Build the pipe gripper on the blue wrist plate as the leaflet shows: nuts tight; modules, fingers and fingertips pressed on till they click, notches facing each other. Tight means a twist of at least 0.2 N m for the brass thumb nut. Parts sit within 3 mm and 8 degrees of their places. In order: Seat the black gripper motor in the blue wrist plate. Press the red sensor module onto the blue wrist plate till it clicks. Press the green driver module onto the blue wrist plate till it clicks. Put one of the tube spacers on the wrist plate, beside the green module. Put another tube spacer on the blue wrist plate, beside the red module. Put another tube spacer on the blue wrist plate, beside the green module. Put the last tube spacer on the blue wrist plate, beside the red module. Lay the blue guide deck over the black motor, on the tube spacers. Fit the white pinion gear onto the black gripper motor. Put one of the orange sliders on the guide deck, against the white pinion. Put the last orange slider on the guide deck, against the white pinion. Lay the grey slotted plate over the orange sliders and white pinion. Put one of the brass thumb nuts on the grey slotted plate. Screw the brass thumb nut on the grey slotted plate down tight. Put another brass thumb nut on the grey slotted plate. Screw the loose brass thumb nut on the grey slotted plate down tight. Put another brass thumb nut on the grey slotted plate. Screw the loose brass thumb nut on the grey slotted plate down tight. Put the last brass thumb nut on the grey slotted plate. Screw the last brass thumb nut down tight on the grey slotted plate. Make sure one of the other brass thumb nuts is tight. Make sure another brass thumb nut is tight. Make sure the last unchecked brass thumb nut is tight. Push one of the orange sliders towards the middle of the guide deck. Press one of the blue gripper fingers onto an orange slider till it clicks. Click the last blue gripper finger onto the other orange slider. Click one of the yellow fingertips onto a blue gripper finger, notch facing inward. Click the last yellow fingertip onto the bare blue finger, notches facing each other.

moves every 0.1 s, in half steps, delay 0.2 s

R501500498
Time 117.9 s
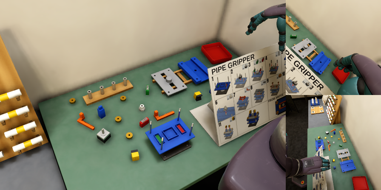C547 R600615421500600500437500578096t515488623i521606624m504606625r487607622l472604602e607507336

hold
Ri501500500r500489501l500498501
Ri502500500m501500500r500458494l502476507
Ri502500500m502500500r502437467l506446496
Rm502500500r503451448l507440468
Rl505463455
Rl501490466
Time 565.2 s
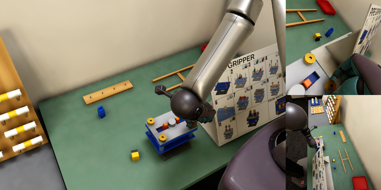C547 R544670378500600500567500575008t514530624i515563625m507543570r490540562l479539556e574558398

R502498496500588500500e518528513
R501498498500590500500t506524491m500500497r500501498l500501498
R501498498500592500500
R501498498500584500500
R501498498500574500500t508524491m500501498r500501498l500501499
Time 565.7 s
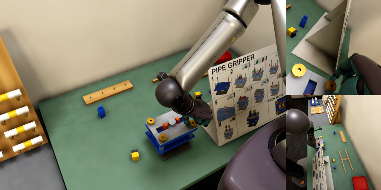C547 R544669378500600501595500532008t513530624i516563625m507544566r490540558l479540553e576562400

R501498498499556502500
hold
Rt511524491r499502499
hold
Rt513524491
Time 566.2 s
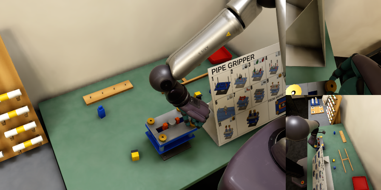C547 R544669378500600501599500486008t510530624i517562625m507545563r490542556l478541551e581565401

R501500498500502500500
hold
R501498498500508500500t514535484i506466483e507508503
R501498498500520500500t514538481i507463480
R501498498500530500500t514539480
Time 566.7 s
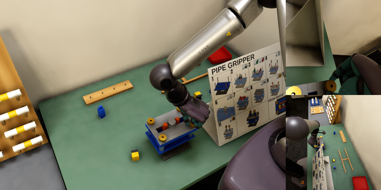C547 R544670378500600500599500484008t511530624i517562625m507545563r490543556l478541551e582565401

R501498498500538500500
R501498498500540500500t515539480
R501498498499542502500
R501498498499544502500
R501498498500544500500
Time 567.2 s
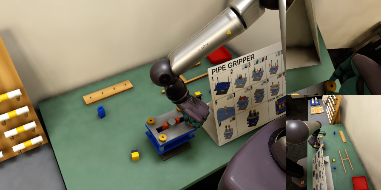C547 R544669378500600500594500467008t511531624i516562625m507545563r490543556l478541551e584566402

R501498498500536500500
R501498498500524500500t517539479
hold
hold
hold
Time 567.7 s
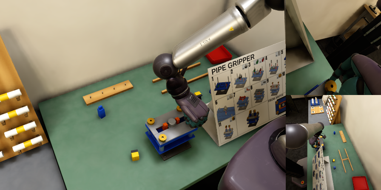C547 R544669378500600500583500445007t510531623i516562625m507545563r490543556l478541551e589567402

Rt515530488i505471487
Rt506511497i501489497
Rt500499500i500501500
Rt500497500i500503500
Rt501496500i500505500
Rt504493500i500507499m500499505r500498504l500499502
Rt504495501i499506500m500498507r500499503l501498505
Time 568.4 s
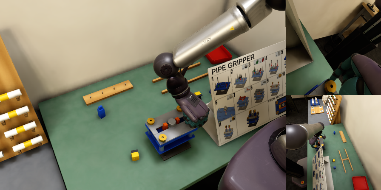C547 R544669377500600500582500443011t509528624i516565626m507545563r490543556l478541551e589567402

Rt504498501i499502500m499499508r500498507l500499503
Rm499500506r500500504l500500502
Rr500500504l500500502
Rr500500502
Rm500501502r500500502
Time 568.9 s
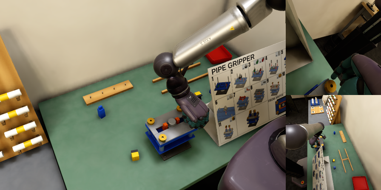C547 R544669377500600500582500443019t514523625i515571625m506543572r490541562l478540555e589567402

Rr500500502l501500502
hold
Rr500499501
Ri499500500l500499501
hold
R501498498
R500486500500496500500
R500474500500488500500i500499500
R498466504500466500500e492478494
